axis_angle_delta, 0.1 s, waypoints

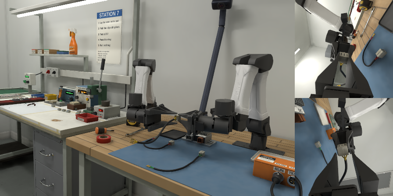R 326 40 928, -6 100 3, 5 -3 100, 38. L 304 57 930, 22 -98 -3, -6 2 -100, 22. Camera 1124 542 1146, -77 -62 -15, -63 77 4

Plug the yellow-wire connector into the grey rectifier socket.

right position: 0.1 -0.1 0.0; rotation: -0.38 -0.19 -0.90 0.9; gripper: 1.2
left position: 0.0 0.0 0.0; rotation: 0.77 -0.62 0.13 0.4; gripper: 1.3
